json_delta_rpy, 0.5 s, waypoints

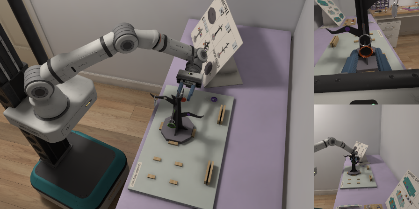R 595 262 905, 13 -98 -16, -99 -13 1, 37. Base. Camera 947 -516 1915, -33 53 -78, 88 47 -6

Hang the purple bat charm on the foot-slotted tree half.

{"arm": {"position": {"x": 0.3, "y": 16.1, "z": 1.6}, "rotation": {"roll": 0.4, "pitch": 0.0, "yaw": 0.5}, "grip": 0.42}, "base": {"forward": 0.1, "left": 0.0, "turn_left": 0.0}}
